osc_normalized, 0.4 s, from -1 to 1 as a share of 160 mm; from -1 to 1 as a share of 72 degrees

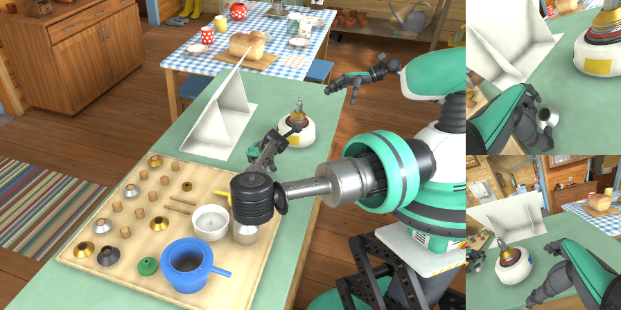R 612 -72 139, -28 71 -65, 92 39 4, 96, tips 15 -12 123, 21 106 124, 4 106 125, -13 107 122, -28 104 102. L 470 299 14, 5 -20 -98, -97 -26 1, 35, tips 15 -12 111, 15 -81 112, 6 -44 74, -10 -40 66, -22 -39 60. Base. Camera -422 748 858, 73 -27 -63, -35 -94 0

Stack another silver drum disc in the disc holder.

[0.000, 0.000, 0.000, 0.000, 0.000, 0.000, -1.00, 0.000, 0.000, 0.000, 0.000, 0.000, 0.000, 0.000, 0.000, 0.000, 0.000, 0.000, 0.000, 0.000, 0.000, 0.000, -0.001, -0.006, -0.087, 0.000, 0.000, 0.000, 0.28, 0.000, 0.000, 0.000, 0.000, 0.000, 0.000, 0.000, 0.000, 0.000, 0.000, 0.000, 0.000, 0.000, 0.000, 0.000, 0.000, 0.000, 0.000]
